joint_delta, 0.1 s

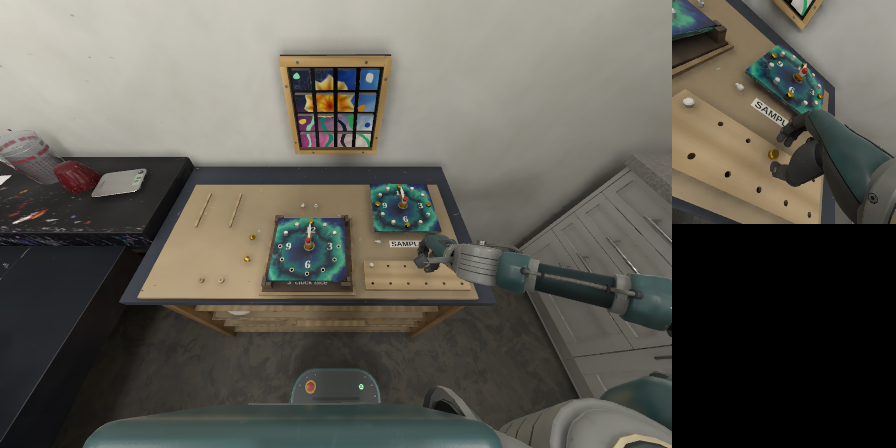R joints 77 78 -116 125 21 -46 81, 424 -268 855, -1 1 -100, 100 0 -1, 31, tips 15 23 124, 24 70 125, 7 70 125, -10 40 66, -21 39 60. Torso joints 743. Base. Head 0 54. Camera 125 -5 1455, 59 0 -81, 0 -100 0

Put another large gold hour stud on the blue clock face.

R483487500489478503521492t500507499i500497499m500497499r500500499l500500499
